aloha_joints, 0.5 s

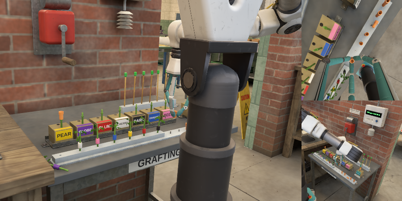R joints 52 56 -89 131 53 -82 -109, 378 -183 79, 0 0 -100, -99 -12 0, 7, tips 0 -9 199, 9 6 199, -8 4 199. Torso joints 462. Camera -446 414 401, 83 -49 -27, -50 -86 5
[0.908, 0.969, -1.553, 2.287, 0.931, -1.429, -1.897, 0.04, 0.000, -0.009, 0.199, 0.009, 0.006, 0.199, -0.008, 0.004, 0.199, 0.462]

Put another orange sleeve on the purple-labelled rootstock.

[1.007, 0.625, -1.534, 2.174, 1.025, -1.589, -1.724, 0.00, 0.000, -0.002, 0.196, -0.002, -0.001, 0.195, 0.001, 0.001, 0.195, 0.463]
